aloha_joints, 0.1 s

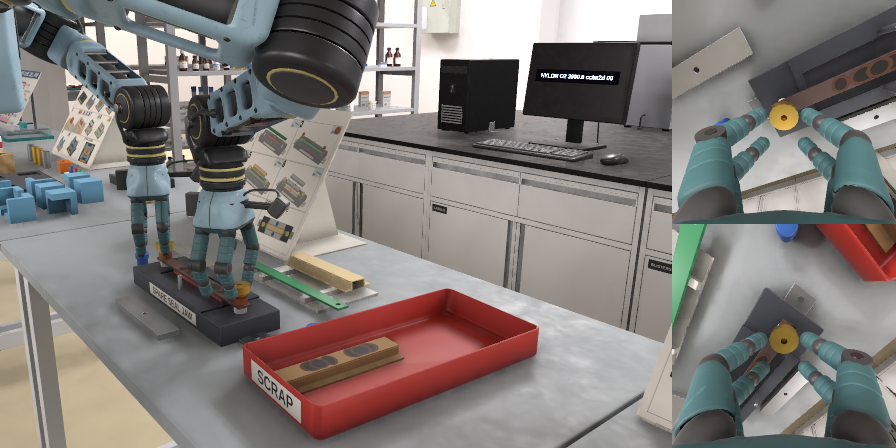R joints 71 40 -105 118 -117 74 48, 342 -108 921, 0 0 -100, -82 -58 0, 33, tips 18 -25 131, 19 24 131, -19 24 131, -19 -24 131. L joints 76 43 -111 121 -116 70 -31, 337 128 921, 0 0 -100, -43 -90 0, 33, tips 19 25 131, 19 -25 131, -19 -24 131, -19 24 131. Torso joints 831. Base. Camera -53 -843 1232, 60 75 -27, 78 -62 0
[1.329, 0.758, -1.937, 2.110, -2.024, 1.222, -0.548, 0.30, 0.019, 0.025, 0.131, 0.019, -0.025, 0.131, -0.019, -0.024, 0.131, -0.019, 0.024, 0.131, 1.232, 0.705, -1.824, 2.062, -2.040, 1.294, 0.841, 0.30, 0.018, -0.025, 0.131, 0.019, 0.024, 0.131, -0.019, 0.024, 0.131, -0.019, -0.024, 0.131, 0.831, 0.000, 0.000, 0.000]

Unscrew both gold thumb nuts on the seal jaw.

[1.436, 0.753, -2.038, 2.093, -1.965, 1.147, -1.316, 0.30, 0.019, 0.025, 0.131, 0.019, -0.025, 0.131, -0.019, -0.024, 0.131, -0.019, 0.024, 0.131, 1.149, 0.697, -1.714, 2.014, -2.053, 1.350, 1.530, 0.30, 0.018, -0.025, 0.131, 0.019, 0.024, 0.131, -0.019, 0.024, 0.131, -0.019, -0.024, 0.131, 0.830, 0.000, 0.000, 0.000]
